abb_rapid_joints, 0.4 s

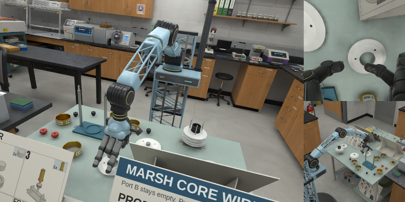R joints 1 61 -9 62 10 58 -1, 924 -91 51, 0 0 -100, 99 -17 0, 47, tips 0 -36 158, 30 116 164, 0 34 160, -30 118 163. Torso joints 517. Base. Camera 1526 151 619, -89 -17 -43, -24 96 11
MoveAbsJ [1.3,61.4,-9.5,61.7,9.5,57.6,-1.1], vmax, fine, tool0;
g_MoveTo 46.8;
Set_thumb [0.0,-36.2,158.2];
Set_index [30.3,116.0,164.4];
Set_middle [0.0,33.9,160.2];
Set_ring [-30.3,118.2,162.7];
Set_torso [517.2];
Set_base [0.0,0.0,0.0];

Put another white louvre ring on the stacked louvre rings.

MoveAbsJ [1.5,63.7,-9.1,61.5,9.7,55.3,-1.2], vmax, fine, tool0;
g_MoveTo 46.7;
Set_thumb [0.0,-36.1,158.5];
Set_index [30.3,120.6,160.1];
Set_middle [0.0,34.1,160.3];
Set_ring [-30.3,120.5,160.2];
Set_base [-0.1,0.0,0.0];
